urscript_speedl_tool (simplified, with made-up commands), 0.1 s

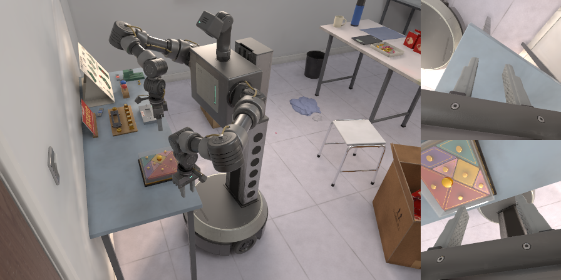R -242 894 1222, 0 100 0, -22 0 98, 70. L -94 1009 893, -1 100 0, -77 0 -64, 37. Base. Camera 1096, 0 63 78, 100 0 0

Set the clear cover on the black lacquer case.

halt
